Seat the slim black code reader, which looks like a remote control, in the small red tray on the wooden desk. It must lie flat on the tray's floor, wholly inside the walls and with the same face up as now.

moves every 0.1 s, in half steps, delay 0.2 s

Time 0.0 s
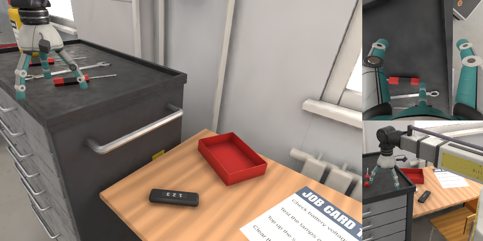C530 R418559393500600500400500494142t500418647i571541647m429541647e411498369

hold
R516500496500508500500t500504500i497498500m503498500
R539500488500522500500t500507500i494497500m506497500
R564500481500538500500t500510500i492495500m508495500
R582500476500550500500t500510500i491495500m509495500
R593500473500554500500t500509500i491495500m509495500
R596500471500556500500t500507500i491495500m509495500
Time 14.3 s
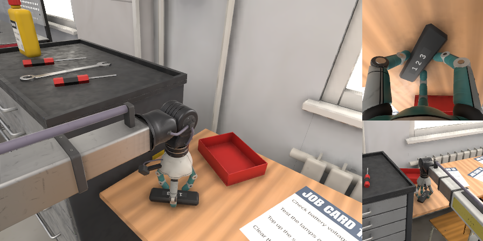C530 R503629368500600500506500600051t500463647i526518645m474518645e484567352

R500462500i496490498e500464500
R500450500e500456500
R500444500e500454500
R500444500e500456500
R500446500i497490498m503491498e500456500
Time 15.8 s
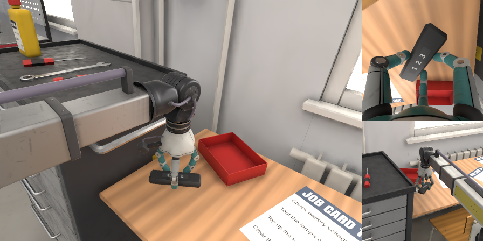C530 R503611369500600500507500600050t500462647i526518645m475518645e484550352

R570500562500544500500i495492498
R576500568500546500500
R577500566500546500500
R575500565500548500500m505492498
R574500567501548498500
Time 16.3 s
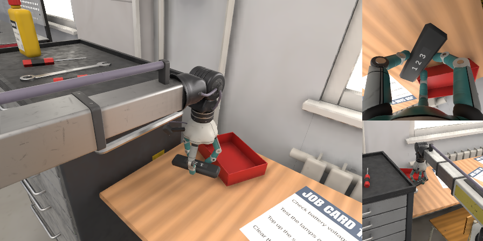C530 R520611384500600500543500590050t500463647i525518645m475518645e499550366

R574500567501548498500
R575500565500546500500
R575500565500546500500
R573500565500546500500
R560500552501538498500i495491498m504491498
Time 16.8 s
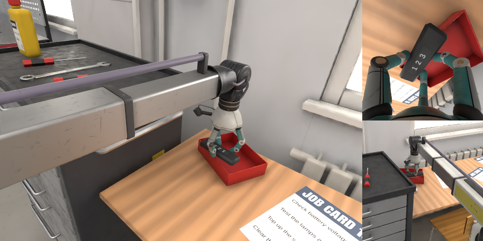C530 R541611402500600500578500563050t500463647i525517645m475518645e520550384

R541500537501526498500
R520498518500514500500
R507500506
hold
hold
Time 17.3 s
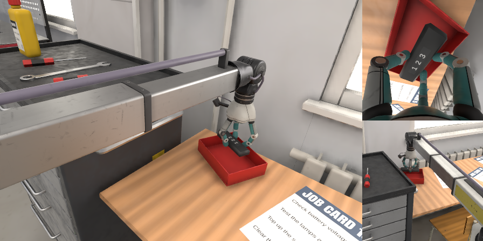C530 R553611412500600499591500541050t500462647i525517645m475517645e533550396

hold
R500508500i497491498e499510498
R500524500e499526498
R500542500e499538498
R500552500e499544498
R500556500e499546498
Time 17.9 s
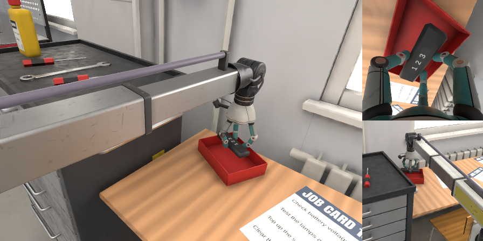C530 R553615412500600500591500541050t500462647i525517646m475517645e533555396

R500554500e498544499
R500546500e498544499
R498530499e498532499
Re499512498
hold
